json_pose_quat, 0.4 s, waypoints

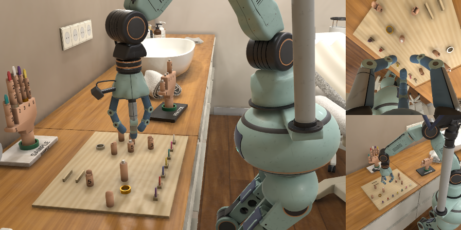R 348 335 139, 0 -1 -100, 32 -95 1, 34, tips 0 -25 146, 22 12 146, -21 12 146. Base. Camera 150 1108 482, 12 -93 -36, -99 -12 -1
{"arm": {"position": [0.348, 0.335, 0.139], "rotation": [0.003, 0.987, 0.162, 0.000], "gripper": 0.034, "thumb": [0.000, -0.025, 0.146], "index": [0.022, 0.012, 0.146], "middle": [-0.021, 0.012, 0.146]}, "base": [0.000, 0.000, 0.000]}

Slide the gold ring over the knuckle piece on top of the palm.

{"arm": {"position": [0.353, 0.413, 0.053], "rotation": [-0.002, 0.987, 0.162, 0.002]}}
